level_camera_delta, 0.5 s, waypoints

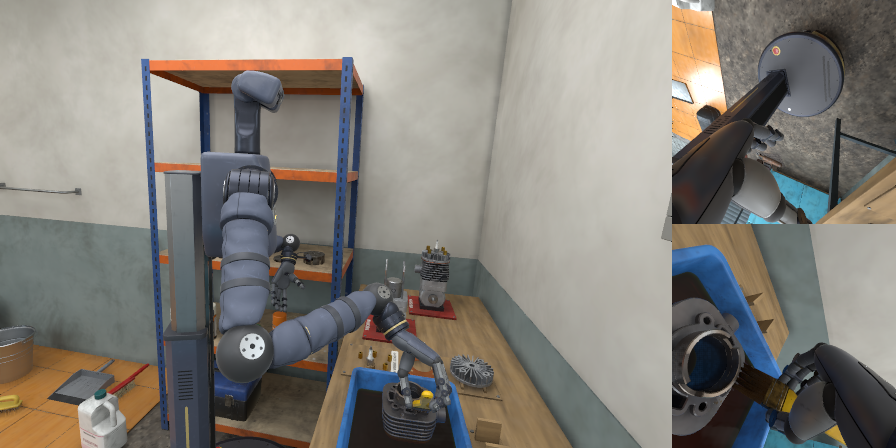R 196 463 581, -8 82 -57, 99 0 -15, 31, tips 17 23 124, 19 70 124, 4 69 125, -12 63 121, -27 88 110. L -134 483 1114, 42 40 -81, 60 -80 -9, 96, tips 15 12 123, 21 -106 124, 4 -106 125, -13 -107 122, -28 -104 102. Base. Camera 602, 1 18 98, 100 -5 0

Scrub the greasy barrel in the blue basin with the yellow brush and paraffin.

R470495475500500500485t503543481i501474491m501486494r500498500l500500500 L500499500500501499500 B500500499
